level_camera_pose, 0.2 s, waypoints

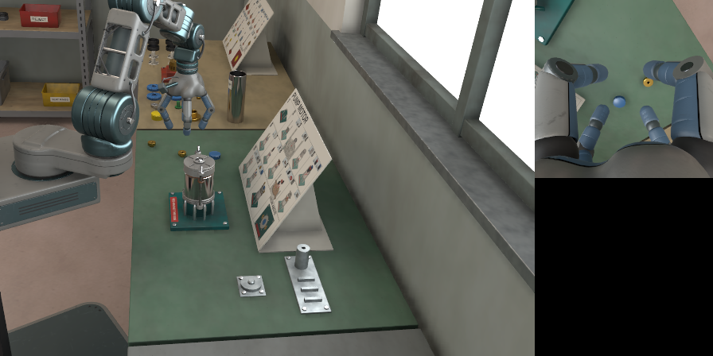R -172 768 1598, 0 100 -1, -16 1 99, 69, tips 0 -41 157, 46 0 158, 0 47 158, -44 0 158. Base. Camera 919, 4 50 86, 100 -8 0
R457692649500600499484501599069t500500500i500500500m500500500r500500500 B500500500

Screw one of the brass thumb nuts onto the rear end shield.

R453702667500600499461501592040t500511500i484500500m500483500r513500500 B500500501
